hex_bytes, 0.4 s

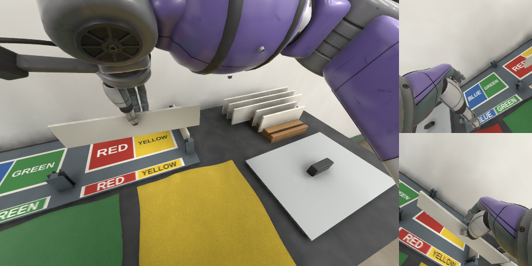R -135 178 255, -6 99 12, -39 -13 91, 1, tips 15 38 124, 21 54 125, 4 53 124, -12 52 121. L -454 106 109, 0 100 0, 34 0 -94, 96, tips 15 12 123, 21 -106 124, 4 -106 125, -12 -107 122. Base. Head -20 41. Camera 333, 0 66 75, 100 0 0

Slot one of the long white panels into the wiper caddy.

9537A893F819802805FFF800800800800800800800800800800800800800800800800800800000800800800800800800800800800800800800800800800800800
